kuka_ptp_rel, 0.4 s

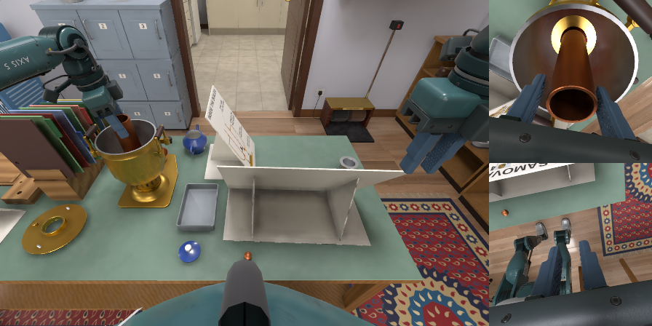R joints 106 65 -80 124 -70 106 -119, 342 -259 380, 0 0 -100, 1 -100 0, 22. L joints 95 42 -98 58 -78 83 -52, 602 326 263, 7 -14 -99, 92 38 1, 58. Torso joints 479. Base. Head 0 45. Camera 111 0 610, 71 0 -70, 0 -100 0

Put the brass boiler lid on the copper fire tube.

R: PTP_REL {A1 0.01, A2 0.06, A3 0.01, A4 0.04, A5 0.01, A6 -0.01, A7 -0.01}
L: PTP_REL {A1 0.94, A2 0.09, A3 0.24, A4 0.19, A5 0.08, A6 1.06, A7 0.24}
L: GRIP(61.6)
